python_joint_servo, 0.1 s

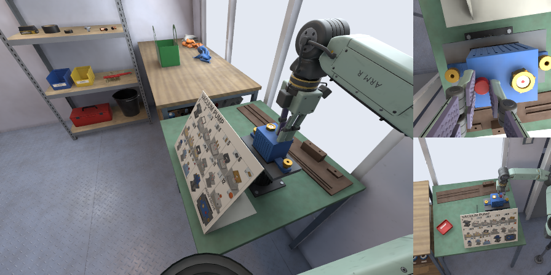R joints 85 112 -72 100 -64 102 99, 623 -225 258, 0 1 -100, 98 21 0, 17. Torso joints 609. Base. Head 0 42. Camera 240 0 585, 74 0 -67, 0 -100 0
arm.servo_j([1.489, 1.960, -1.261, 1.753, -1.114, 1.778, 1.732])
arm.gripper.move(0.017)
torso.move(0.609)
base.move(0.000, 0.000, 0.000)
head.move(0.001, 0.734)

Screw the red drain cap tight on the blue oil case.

arm.servo_j([1.490, 1.966, -1.264, 1.755, -1.118, 1.776, 1.748])
arm.gripper.move(0.032)
